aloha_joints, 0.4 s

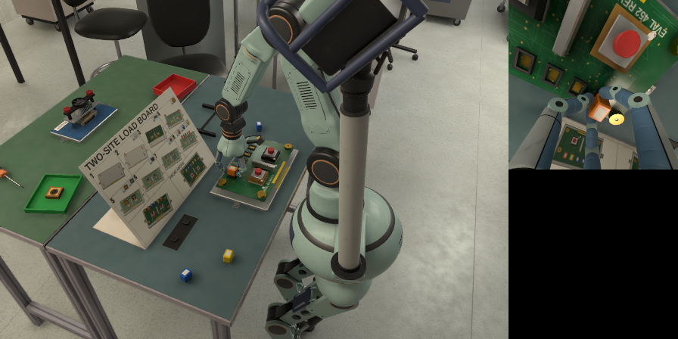R joints 20 11 137 7 24 -106, 287 -110 52, 0 0 -100, 17 99 0, 16, tips 0 -7 146, 20 7 145, -18 7 144. Torso joints 275. Base. Camera 11 847 987, 15 -71 -68, -98 -22 1
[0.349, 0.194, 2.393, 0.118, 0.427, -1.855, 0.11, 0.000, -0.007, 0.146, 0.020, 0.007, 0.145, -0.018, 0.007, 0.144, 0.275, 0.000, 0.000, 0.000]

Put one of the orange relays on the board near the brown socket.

[0.340, 0.212, 2.395, 0.116, 0.409, -1.845, 0.00, 0.000, 0.011, 0.135, -0.010, -0.001, 0.128, 0.008, -0.002, 0.130, 0.275, 0.000, 0.000, 0.000]
